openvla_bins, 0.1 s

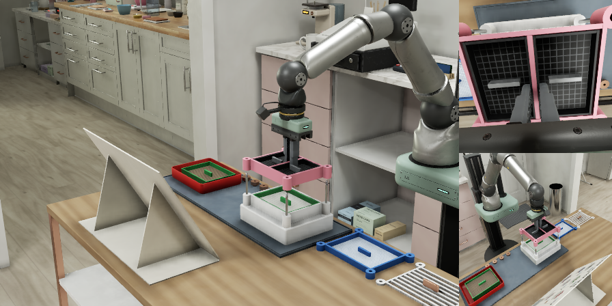R 160 21 1716, 2 94 33, -56 -26 79, 10. Base. Camera 771, -2 -94 -33

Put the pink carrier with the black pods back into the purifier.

128 132 130 128 128 128 0 128 128 128
